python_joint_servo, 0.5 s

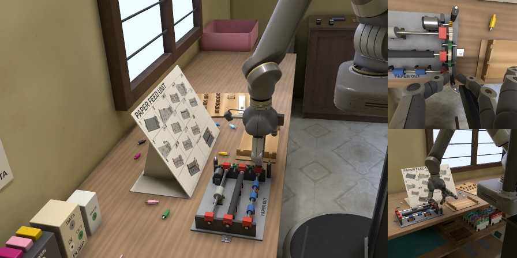R joints -56 31 -6 121 -11 37 127, 350 323 80, 1 -9 -100, 9 -99 9, 14, tips 0 -18 173, 30 121 160, 0 20 178, -30 122 159. Torso joints 783. Base. Camera 147 1275 686, 35 -81 -46, -93 -37 -6
arm.servo_j([-0.971, 0.534, -0.103, 2.116, -0.192, 0.642, 2.223])
arm.gripper.move(0.014)
arm.move_thumb(0.000, -0.018, 0.173)
arm.move_index(0.030, 0.121, 0.160)
arm.move_middle(0.000, 0.020, 0.178)
arm.move_ring(-0.030, 0.122, 0.159)
torso.move(0.783)
base.move(0.000, 0.000, 0.000)

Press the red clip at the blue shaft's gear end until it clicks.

arm.servo_j([-0.976, 0.574, -0.108, 2.108, -0.191, 0.623, 2.235])
arm.gripper.move(0.025)
arm.move_thumb(0.000, -0.028, 0.179)
arm.move_index(0.030, 0.122, 0.160)
arm.move_ring(-0.030, 0.124, 0.158)
torso.move(0.781)
